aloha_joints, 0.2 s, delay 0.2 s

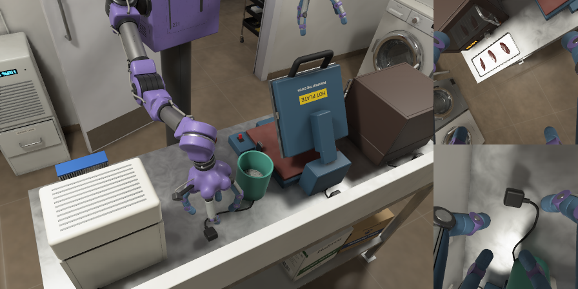R joints 60 13 51 56 -120 -106, 817 -377 1018, 26 11 -96, -75 65 -13, 66, tips 0 -43 179, 77 0 179, 0 42 179, -42 0 179. L joints 17 125 130 -96 80 -74, 467 414 1262, 41 15 -90, 5 -99 -14, 195, tips 0 110 179, 110 0 179, 0 -110 179, -110 0 179. Camera 1226 -760 1881, -52 45 -72, 61 79 6
[0.304, 2.184, 2.271, -1.683, 1.399, -1.288, 1.00, 0.000, 0.110, 0.179, 0.110, 0.000, 0.179, 0.000, -0.110, 0.179, -0.110, 0.000, 0.179, 1.045, 0.228, 0.882, 0.980, -2.091, -1.845, 0.34, 0.000, -0.043, 0.179, 0.077, 0.000, 0.179, 0.000, 0.042, 0.179, -0.042, 0.000, 0.179]

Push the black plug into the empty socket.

[0.304, 2.185, 2.271, -1.683, 1.399, -1.288, 1.00, 0.000, 0.110, 0.179, 0.110, 0.000, 0.179, 0.000, -0.110, 0.179, -0.110, 0.000, 0.179, 1.059, 0.268, 0.733, 0.910, -1.927, -2.083, 0.31, 0.000, -0.040, 0.179, 0.061, 0.000, 0.179, 0.000, 0.040, 0.179, -0.041, 0.000, 0.179]
